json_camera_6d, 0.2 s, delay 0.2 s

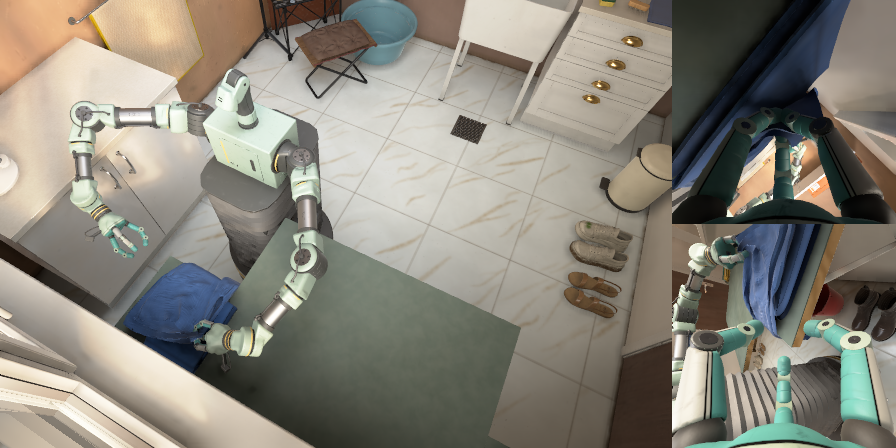R -696 85 1449, 67 73 10, -24 10 97, 53, tips 0 -35 147, 29 17 147, -29 17 147. L -441 358 1319, -83 9 55, -40 58 -71, 1, tips 0 2 147, 4 -6 148, -12 -10 146. Base. Camera 2183, 0 -49 -87
{"right": {"position": [-0.696, 0.085, 1.449], "rotation": [-0.698, 0.674, -0.242, -0.242, 0.095, 0.965], "gripper": 0.053, "thumb": [0.000, -0.035, 0.147], "index": [0.029, 0.017, 0.147], "middle": [-0.029, 0.017, 0.147]}, "left": {"position": [-0.441, 0.358, 1.319], "rotation": [0.385, 0.810, 0.443, -0.404, 0.579, -0.708], "gripper": 0.001, "thumb": [0.000, 0.002, 0.147], "index": [0.004, -0.006, 0.148], "middle": [-0.012, -0.010, 0.146]}, "base": [0.000, 0.000, 0.000]}

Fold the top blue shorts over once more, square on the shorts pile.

{"right": {"position": [-0.681, 0.059, 1.485], "rotation": [-0.574, 0.618, -0.537, -0.443, 0.317, 0.838], "gripper": 0.057, "thumb": [0.000, -0.036, 0.147], "index": [0.031, 0.018, 0.147], "middle": [-0.031, 0.018, 0.147]}, "left": {"position": [-0.441, 0.359, 1.319], "rotation": [0.385, 0.811, 0.441, -0.403, 0.578, -0.710], "gripper": 0.041, "thumb": [0.000, -0.028, 0.124], "index": [-0.031, 0.018, 0.111], "middle": [0.020, 0.012, 0.118]}, "base": [0.000, 0.000, 0.000]}
